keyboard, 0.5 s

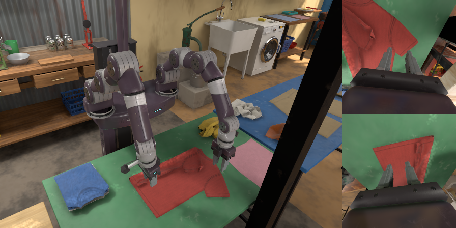R -38 771 690, 8 98 18, -60 -10 80, 34. L 264 776 794, 0 100 0, 60 0 -80, 38. Base. Camera 1709, 3 55 84, 100 -6 0

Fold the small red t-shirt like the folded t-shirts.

R> a2 r2 w3 L> a2 r2 w3 B 22 0 0.0
